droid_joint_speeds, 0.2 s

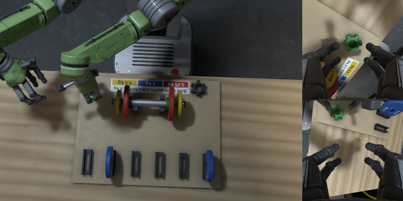R joints 40 -13 87 42 101 -155 27, 476 -367 173, 28 43 -86, 91 16 38, 54, tips 18 -35 146, 18 35 147, -18 35 147, -18 -35 146. L joints -49 22 58 22 44 -127 122, 440 -212 93, 2 1 -100, -89 -46 -2, 53, tips 18 35 147, 18 -35 147, -18 -35 147, -18 35 147. Torso joints 731. Base. Camera 768 19 1327, -23 -1 -97, -4 100 0

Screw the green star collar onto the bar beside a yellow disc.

[0.00, 0.00, 0.00, 0.00, 0.00, 0.00, 0.00, 0.57, 0.000, 0.000, 0.000, 0.000, 0.000, 0.000, 0.000, 0.000, 0.000, 0.000, 0.000, 0.000, 0.01, 0.10, -0.11, -0.07, 0.01, 0.06, 0.00, 0.57, 0.000, 0.000, 0.000, 0.000, 0.000, 0.000, 0.000, 0.000, 0.000, 0.000, 0.000, 0.000, 0.000, 0.000, 0.000, 0.00]
